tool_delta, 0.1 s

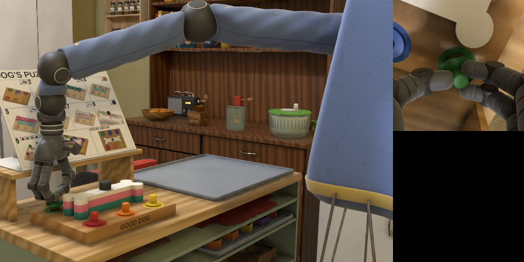R -380 392 1286, 0 100 0, -38 0 -92, 7, tips 0 -17 158, 15 13 160, -15 12 160. Base. Camera 1338, 0 15 99, 100 -1 0

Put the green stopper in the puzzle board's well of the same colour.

R500499500500499500493t500505498i500493497m500495497 B500500500
